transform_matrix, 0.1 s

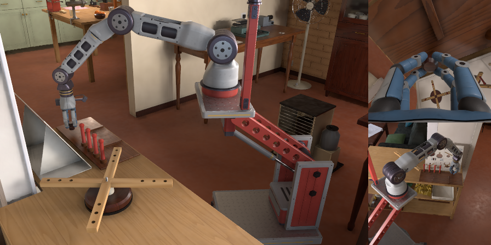R 923 -93 795, 0 0 -100, -21 98 0, 8, tips 19 -11 146, 18 13 146, -18 15 146, -18 -14 146. Base. Camera 471 1413 1548, -6 -89 -45, -100 6 1
matrix: -0.978 -0.209 -0.002 0.923 -0.209 0.978 0.000 -0.093 0.002 0.000 -1.000 0.795; gripper: 0.008; thumb: 0.019 -0.011 0.146; index: 0.018 0.013 0.146; middle: -0.018 0.015 0.146; ring: -0.018 -0.014 0.146
base: 0.000 0.000 0.000

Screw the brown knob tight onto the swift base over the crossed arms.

matrix: -0.978 -0.209 -0.003 0.923 -0.209 0.978 0.000 -0.093 0.003 0.001 -1.000 0.803; gripper: 0.000; thumb: 0.018 -0.008 0.145; index: 0.018 0.009 0.144; middle: -0.018 0.009 0.144; ring: -0.018 -0.009 0.144
